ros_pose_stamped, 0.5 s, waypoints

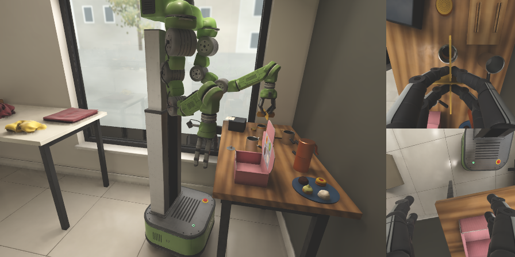R 277 -366 923, 0 0 -100, 0 100 0, 126, tips 18 -74 147, 18 74 147, -18 74 147, -18 -74 147. L 477 186 987, 2 1 -100, 98 18 2, 0, tips 18 6 147, 18 -8 147, -18 -7 147, -18 7 146. Base. Camera 475 -1053 1308, -33 87 -35, 93 36 3
right_pose: {position: {x: 0.2767, y: -0.3661, z: 0.9225}, orientation: {x: 0.000, y: -1.000, z: 0.000, w: 0.001}}
right_gripper: {position: 0.1261}
right_thumb: {thumb_x: 0.0184, thumb_y: -0.0738, thumb_z: 0.1467}
right_index: {index_x: 0.0184, index_y: 0.0737, index_z: 0.1467}
right_middle: {middle_x: -0.0184, middle_y: 0.0737, middle_z: 0.1467}
right_ring: {ring_x: -0.0184, ring_y: -0.0737, ring_z: 0.1467}
left_pose: {position: {x: 0.4766, y: 0.1865, z: 0.9866}, orientation: {x: 0.638, y: 0.770, z: 0.009, w: 0.005}}
left_gripper: {position: 0.0000}
left_thumb: {thumb_x: 0.0185, thumb_y: 0.0059, thumb_z: 0.1471}
left_index: {index_x: 0.0184, index_y: -0.0077, index_z: 0.1469}
left_middle: {middle_x: -0.0184, middle_y: -0.0066, middle_z: 0.1466}
left_ring: {ring_x: -0.0184, ring_y: 0.0071, ring_z: 0.1461}
base: {forward: 0.0000, left: 0.0000, turn_left: 0.000}

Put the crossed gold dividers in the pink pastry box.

right_pose: {position: {x: 0.2770, y: -0.3663, z: 0.9225}, orientation: {x: 0.000, y: -1.000, z: 0.000, w: 0.000}}
left_pose: {position: {x: 0.3998, y: 0.0081, z: 0.9733}, orientation: {x: 0.638, y: 0.770, z: 0.001, w: 0.001}}
left_thumb: {thumb_x: 0.0184, thumb_y: -0.0062, thumb_z: 0.1416}
left_index: {index_x: 0.0184, index_y: 0.0096, index_z: 0.1387}
left_middle: {middle_x: -0.0184, middle_y: 0.0104, middle_z: 0.1386}
left_ring: {ring_x: -0.0184, ring_y: -0.0077, ring_z: 0.1392}
